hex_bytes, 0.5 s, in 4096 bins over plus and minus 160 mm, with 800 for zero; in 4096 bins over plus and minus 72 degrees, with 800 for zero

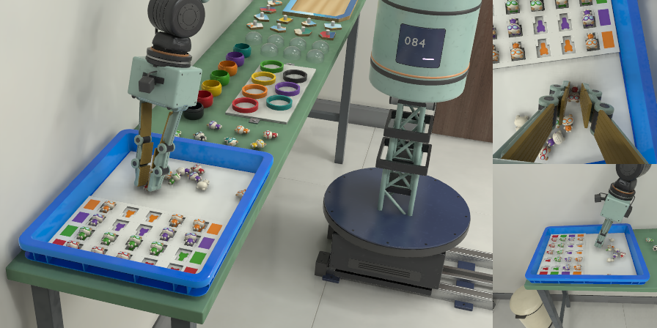R -177 807 1297, -16 95 -26, -84 0 54, 21. Camera 847, 1 51 86, 100 -3 0

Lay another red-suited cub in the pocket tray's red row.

AB76526B38258197A7E42
